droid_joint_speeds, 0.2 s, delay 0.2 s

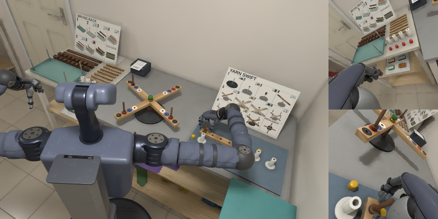R joints 75 98 -83 94 124 -61 -62, 407 -509 70, -1 0 -100, 68 73 0, 33, tips 15 23 124, 24 71 125, 6 71 125, -10 40 66, -22 39 59. L joints 82 98 -50 132 90 -82 37, 380 372 242, 0 0 -100, -100 0 0, 96, tips 15 12 123, 21 -106 124, 4 -106 125, -13 -107 122, -28 -104 102. Torso joints 617. Base. Camera -444 -218 1009, 72 -4 -69, 1 -100 7

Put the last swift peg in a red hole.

[-0.04, -0.02, -0.06, -0.02, 0.03, 0.08, -0.07, 0.79, 0.000, 0.013, 0.000, 0.000, -0.013, 0.000, 0.000, -0.016, 0.000, 0.000, 0.000, 0.000, 0.000, 0.000, 0.000, 0.00, 0.00, 0.00, 0.00, 0.00, 0.00, 0.00, 0.00, 0.000, 0.000, 0.000, 0.000, 0.000, 0.000, 0.000, 0.000, 0.000, 0.000, 0.000, 0.000, 0.000, 0.000, 0.000, 0.000, 0.000, 0.000, 0.00]
